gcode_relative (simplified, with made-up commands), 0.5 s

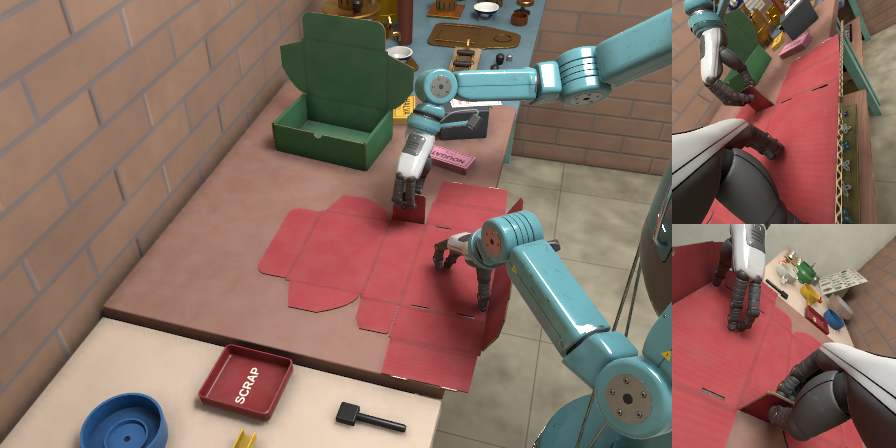R 550 -106 53, 1 0 -100, 26 97 0, 1, tips 15 40 122, 20 54 123, 4 59 124. L 420 52 15, 5 2 -100, -70 72 -2, 96, tips 16 10 123, 21 -105 125, 3 -106 125. Base. Camera 327 898 849, 28 -72 -64, -95 -32 -5

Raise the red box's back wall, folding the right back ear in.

T1 G91 G1 X-0.1 Y0.4 Z-0.4 A0.1 B0.5 C0.0 S0.0
T1 M100 (thumb) 0.8 4.5 -1.6
T1 M100 (index) 0.1 -3.0 -0.5
T1 M100 (middle) -0.2 -1.7 0.1
T2 G91 G1 X-3.8 Y1.8 Z-9.0 A0.6 B0.7 C0.1 S96.0
T2 M100 (thumb) -1.1 -0.3 -0.1
T2 M100 (middle) 0.9 -0.3 -0.1
